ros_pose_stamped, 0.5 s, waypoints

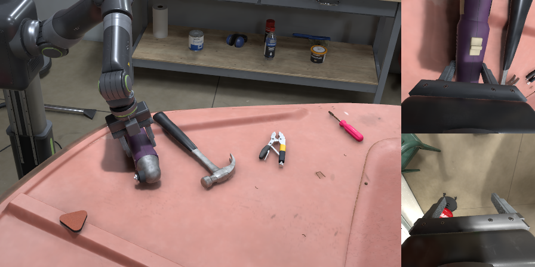R 642 -234 1126, 0 0 -100, 0 100 0, 110. L 436 598 1341, -9 25 -96, -46 85 27, 59. Camera 1607 912 2316, -79 -10 -61, -15 99 3
right_pose: {position: {x: 0.6418, y: -0.2340, z: 1.1257}, orientation: {x: 0.000, y: -1.000, z: 0.001, w: 0.001}}
right_gripper: {position: 0.1100}
left_pose: {position: {x: 0.4362, y: 0.5981, z: 1.3407}, orientation: {x: 0.243, y: -0.960, z: -0.136, w: 0.015}}
left_gripper: {position: 0.0593}

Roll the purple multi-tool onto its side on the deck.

right_pose: {position: {x: 0.6408, y: -0.2341, z: 1.1262}, orientation: {x: 0.000, y: -1.000, z: 0.001, w: 0.001}}
left_pose: {position: {x: 0.4313, y: 0.6082, z: 1.3434}, orientation: {x: 0.250, y: -0.967, z: 0.044, w: -0.031}}
left_gripper: {position: 0.0498}
